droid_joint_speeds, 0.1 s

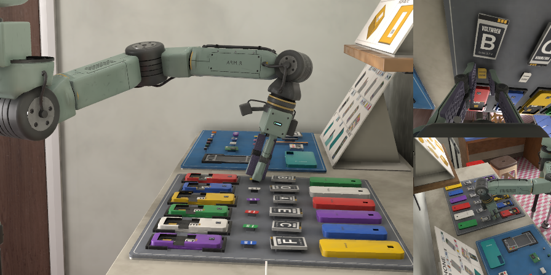R joints -55 102 92 85 -111 -104 -31, 713 117 32, -30 1 -96, -1 -100 0, 21. Torso joints 588. Base. Camera 551 -1239 369, 3 98 -19, 100 -3 1

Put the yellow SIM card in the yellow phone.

[0.00, 0.00, 0.00, 0.00, 0.00, 0.00, 0.00, 0.90, 0.000, 0.000, 0.000, 0.00]
